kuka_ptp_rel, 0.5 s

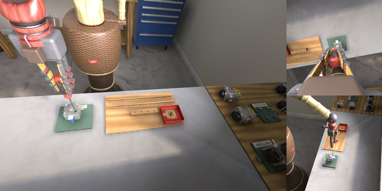R joints 1 16 28 83 0 54 4, 634 -10 252, -1 0 -100, -9 -100 0, 30. Torso joints 263. Camera 952 172 601, -61 17 -77, 12 98 13

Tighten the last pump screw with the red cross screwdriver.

PTP_REL {A1 -0.55, A2 -0.54, A3 0.11, A4 0.66, A5 -1.22, A6 -0.73, A7 -62.75}
GRIP(21.5)
